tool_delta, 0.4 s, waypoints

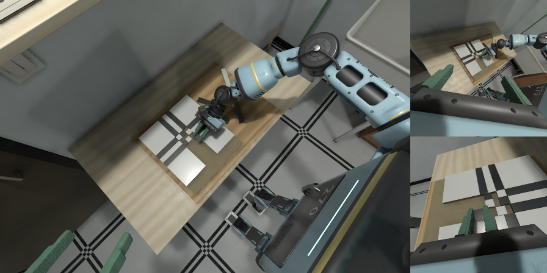R -40 749 256, -54 63 -56, -73 0 69, 21. L -191 350 -65, 16 67 73, 97 -25 1, 110. Base. Camera 806, -1 95 32, 100 1 0

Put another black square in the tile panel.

R491501513500500500492 L500500500 B500500500
